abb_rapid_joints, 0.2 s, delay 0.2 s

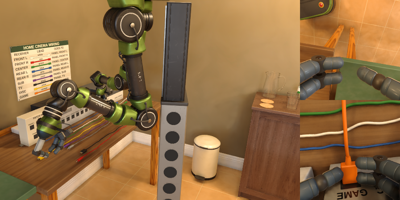R joints 45 14 75 -30 -72 -108, 408 -603 46, 11 7 -99, 34 93 11, 15, tips 0 -17 127, 12 15 130, -12 15 130. L joints 35 -18 141 -18 -87 -144, 313 403 243, 12 -6 -99, 30 96 -2, 18, tips 0 18 129, 12 -17 131, -12 -17 131. Torso joints 737. Base. Camera -78 1144 726, 6 -94 -33, -100 -7 3
T_ROB_R: MoveAbsJ [45.4,13.7,74.6,-30.3,-71.6,-107.9], vmax, fine, tool0;
T_ROB_R: g_MoveTo 15.2;
T_ROB_R: Set_thumb [0.0,-17.2,126.9];
T_ROB_R: Set_index [11.5,15.3,130.4];
T_ROB_R: Set_middle [-11.5,14.9,130.2];
T_ROB_L: MoveAbsJ [34.8,-18.5,141.5,-17.9,-87.4,-144.2], vmax, fine, tool0;
T_ROB_L: g_MoveTo 17.5;
T_ROB_L: Set_thumb [0.0,17.8,129.1];
T_ROB_L: Set_index [11.5,-16.8,130.7];
T_ROB_L: Set_middle [-11.5,-16.8,130.7];
Set_torso [737.2];
Set_base [0.0,0.0,0.0];

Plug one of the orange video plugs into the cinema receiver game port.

T_ROB_R: MoveAbsJ [45.4,13.7,74.6,-30.3,-71.6,-107.8], vmax, fine, tool0;
T_ROB_R: g_MoveTo 25.7;
T_ROB_R: Set_thumb [0.0,-22.6,127.1];
T_ROB_R: Set_index [11.5,20.7,130.6];
T_ROB_R: Set_middle [-11.5,20.3,130.4];
T_ROB_L: MoveAbsJ [34.9,-18.5,141.5,-17.9,-87.3,-144.3], vmax, fine, tool0;
T_ROB_L: g_MoveTo 17.7;
T_ROB_L: Set_thumb [0.0,18.0,129.2];
T_ROB_L: Set_index [11.5,-17.0,130.8];
T_ROB_L: Set_middle [-11.5,-17.0,130.8];
Set_base [0.1,0.0,0.0];
